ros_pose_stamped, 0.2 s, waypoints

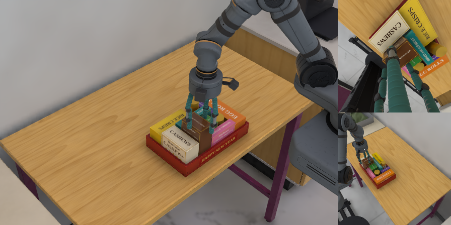R 444 215 160, 0 0 -100, 100 1 0, 68. Base. Camera -321 1092 1216, 54 -52 -66, -68 -73 2
pose: {position: {x: 0.4440, y: 0.2145, z: 0.1595}, orientation: {x: -0.703, y: -0.711, z: 0.000, w: 0.003}}
gripper: {position: 0.0683}
base: {forward: 0.0000, left: 0.0000, turn_left: 0.000}

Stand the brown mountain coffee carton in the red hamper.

pose: {position: {x: 0.4440, y: 0.2146, z: 0.1381}, orientation: {x: -0.704, y: -0.711, z: -0.001, w: 0.002}}
gripper: {position: 0.0655}
base: {forward: 0.0000, left: -0.0002, turn_left: 0.000}
